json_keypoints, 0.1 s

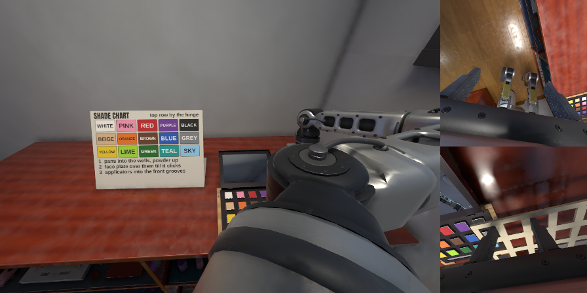R 20 -545 77, -14 22 -97, -85 -53 0, 57. L 442 145 371, 0 0 -100, 0 -100 0, 110. Base. Head -60 34. Camera 84 -77 467, 41 -72 -57, -87 -50 0
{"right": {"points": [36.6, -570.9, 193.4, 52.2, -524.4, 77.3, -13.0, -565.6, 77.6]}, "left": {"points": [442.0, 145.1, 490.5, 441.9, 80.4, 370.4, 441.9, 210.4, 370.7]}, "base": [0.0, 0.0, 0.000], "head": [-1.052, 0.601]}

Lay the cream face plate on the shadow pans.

{"right": {"points": [50.3, -548.8, 191.3, 61.6, -504.4, 75.3, 4.8, -540.3, 75.6]}, "left": {"points": [442.1, 145.2, 490.4, 442.0, 80.5, 370.2, 442.0, 210.5, 370.5]}, "head": [-1.050, 0.600]}
